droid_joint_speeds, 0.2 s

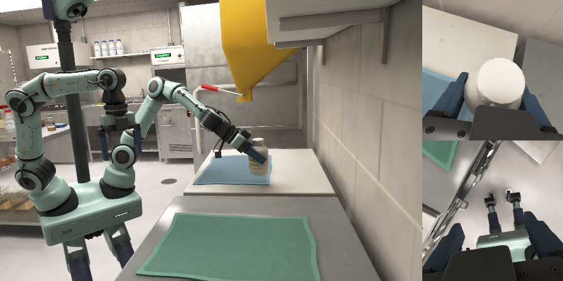R joints -47 22 1 75 -21 91 48, 294 49 1065, 0 0 -100, 0 -100 0, 94. L joints 52 7 37 99 -84 38 86, 409 516 973, 46 61 -64, 80 -60 -1, 73. Torso joints 246. Camera 1209 -227 1294, -81 54 -22, 56 82 -7

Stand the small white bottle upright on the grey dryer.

[0.00, 0.00, 0.00, -0.01, 0.00, 0.00, 0.00, 0.00, 0.05, 0.58, 0.55, -0.63, -0.06, 0.08, -0.68, 0.27, -0.001]
